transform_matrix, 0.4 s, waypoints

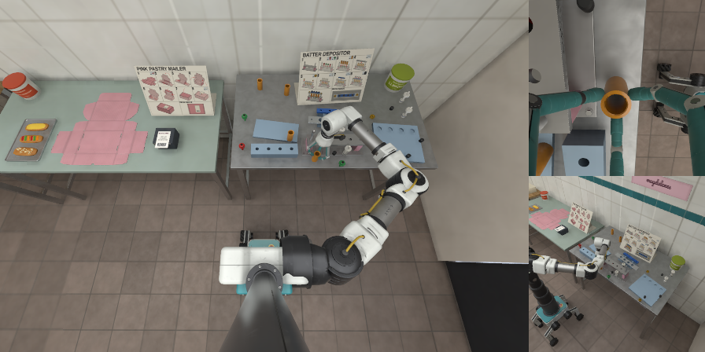R 555 -292 86, 0 0 -100, -87 49 0, 30, tips 0 -23 199, 19 11 199, -17 10 199. Base. Head 0 69. Camera 36 -11 1096, 36 1 -93, 0 -100 -1
matrix: -0.491 -0.871 -0.001 0.555 -0.871 0.491 0.000 -0.292 0.000 0.001 -1.000 0.086; gripper: 0.030; thumb: 0.000 -0.023 0.199; index: 0.019 0.011 0.199; middle: -0.017 0.010 0.199
base: 0.000 0.000 0.000
head: 0.000 1.198

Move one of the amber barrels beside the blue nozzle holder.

matrix: -0.492 -0.871 -0.005 0.547 -0.871 0.492 -0.008 -0.231 0.009 0.001 -1.000 0.080; gripper: 0.015; thumb: 0.000 -0.012 0.196; index: 0.006 -0.001 0.194; middle: -0.005 0.002 0.194
